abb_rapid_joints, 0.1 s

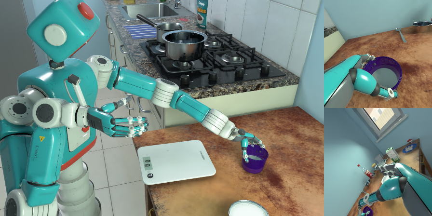R joints 54 32 -10 144 33 -86 129, 358 -91 329, 55 83 7, 83 -54 -13, 63, tips 10 -8 81, 14 69 82, 3 70 83, -8 70 80, -19 69 68. L joints 70 33 -64 58 21 -55 118, 547 241 49, 59 -24 -77, -38 -93 0, 63, tips 11 7 81, 14 -72 80, 2 -69 82, -8 -67 80, -19 -66 69. Torso joints 297. Camera 636 -474 616, -43 74 -51, 87 49 -1
T_ROB_R: MoveAbsJ [54.1,31.9,-9.6,144.4,33.2,-85.7,128.9], vmax, fine, tool0;
T_ROB_R: g_MoveTo 63.4;
T_ROB_R: Set_thumb [9.8,-7.6,81.3];
T_ROB_R: Set_index [13.9,69.4,82.1];
T_ROB_R: Set_middle [2.6,69.8,82.7];
T_ROB_R: Set_ring [-8.3,70.1,80.3];
T_ROB_R: Set_little [-18.6,68.6,67.6];
T_ROB_L: MoveAbsJ [70.0,33.4,-64.2,58.0,20.8,-55.4,117.6], vmax, fine, tool0;
T_ROB_L: g_MoveTo 63.4;
T_ROB_L: Set_thumb [11.2,7.2,80.7];
T_ROB_L: Set_index [14.1,-71.6,79.6];
T_ROB_L: Set_middle [2.5,-69.0,82.4];
T_ROB_L: Set_ring [-8.4,-67.0,80.2];
T_ROB_L: Set_little [-18.5,-65.5,69.3];
Set_torso [297.0];

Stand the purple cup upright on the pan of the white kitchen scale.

T_ROB_R: MoveAbsJ [53.9,31.9,-9.5,144.5,33.1,-85.6,128.9], vmax, fine, tool0;
T_ROB_L: MoveAbsJ [72.3,36.2,-66.1,61.2,25.0,-55.4,115.7], vmax, fine, tool0;
T_ROB_L: g_MoveTo 53.0;
T_ROB_L: Set_thumb [7.9,-1.4,81.5];
T_ROB_L: Set_index [14.0,-64.4,81.6];
T_ROB_L: Set_middle [2.7,-56.8,82.6];
T_ROB_L: Set_ring [-8.0,-60.3,81.1];
T_ROB_L: Set_little [-18.7,-66.8,69.2];
